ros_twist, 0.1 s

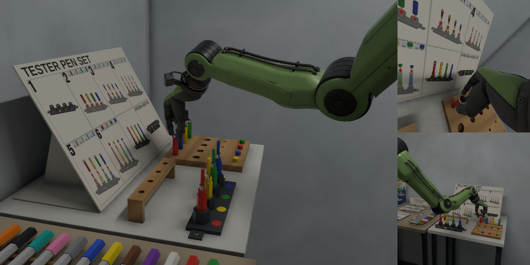R 605 -417 925, 2 -2 -100, 75 -66 3, 14, tips 15 26 124, 16 67 126, 7 43 74, -10 40 66. Camera 269 366 1208, 31 -90 -31, -94 -34 3

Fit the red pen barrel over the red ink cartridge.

twist: {linear: {x: -0.001, y: 0.001, z: -0.027}, angular: {x: 0.00, y: 0.00, z: 0.00}}
gripper: {position: 0.014}
thumb: {thumb_x: 0.000, thumb_y: 0.000, thumb_z: 0.000}
index: {index_x: 0.000, index_y: 0.000, index_z: 0.000}
middle: {middle_x: 0.000, middle_y: 0.000, middle_z: 0.000}
ring: {ring_x: 0.000, ring_y: 0.000, ring_z: 0.000}
